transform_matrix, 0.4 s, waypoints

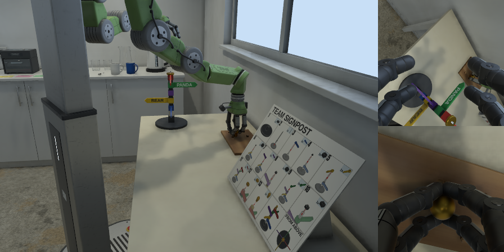R 558 -188 38, 0 -1 -100, 20 98 -1, 0, tips 19 -4 146, 18 8 146, -18 7 146, -18 -5 146. L 582 350 409, 37 -46 -81, 24 -79 56, 55, tips 18 36 146, 18 -36 146, -18 -36 147, -18 36 146. Base. Camera -398 -1081 538, 57 75 -34, 79 -61 0
right matrix: -0.980 0.199 0.002 0.558 0.199 0.980 -0.007 -0.188 -0.004 -0.006 -1.000 0.038; gripper: 0.000; thumb: 0.019 -0.004 0.146; index: 0.018 0.008 0.146; middle: -0.018 0.007 0.146; ring: -0.018 -0.005 0.146
left matrix: 0.898 0.244 0.366 0.582 0.403 -0.789 -0.463 0.350 0.175 0.563 -0.807 0.409; gripper: 0.055; thumb: 0.018 0.036 0.146; index: 0.018 -0.036 0.146; middle: -0.018 -0.036 0.147; ring: -0.018 0.036 0.146
base: 0.000 0.000 0.000

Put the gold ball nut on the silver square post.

right matrix: -0.997 -0.051 0.054 0.554 -0.049 0.998 0.025 -0.179 -0.055 0.023 -0.998 0.083; thumb: 0.018 0.004 0.143; index: 0.018 -0.003 0.142; middle: -0.018 -0.002 0.142; ring: -0.018 0.004 0.142
left matrix: 0.898 0.244 0.366 0.582 0.403 -0.789 -0.463 0.350 0.176 0.563 -0.807 0.409; gripper: 0.056; thumb: 0.018 0.035 0.146; ring: -0.018 0.035 0.147
